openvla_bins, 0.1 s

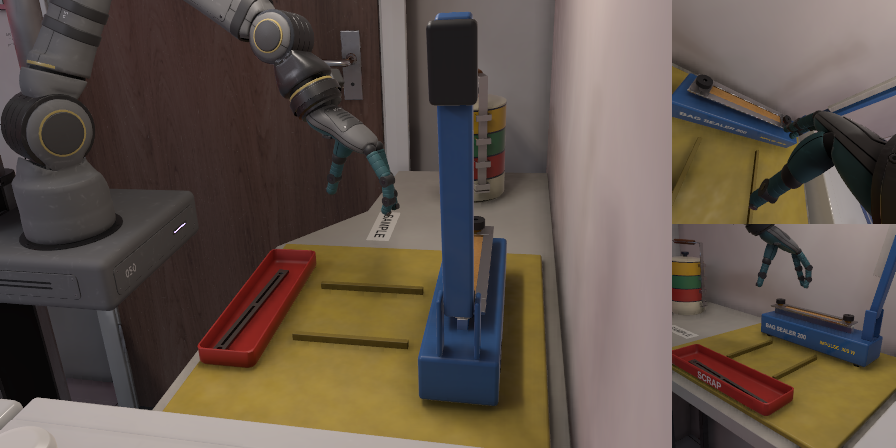R 31 -36 861, 7 92 39, 71 23 -66, 81, tips 13 -11 103, 18 89 104, 3 89 105. Base. Camera 491, -7 -92 -39

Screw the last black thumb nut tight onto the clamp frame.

done
